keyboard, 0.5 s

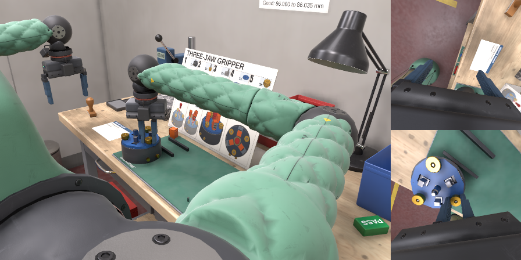R -141 428 874, 0 100 0, 100 0 -8, 22. L -418 339 1015, 0 100 1, 74 -1 67, 105. Camera 508, 0 41 91, 100 0 0

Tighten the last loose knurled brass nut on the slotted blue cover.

R> e21 x22
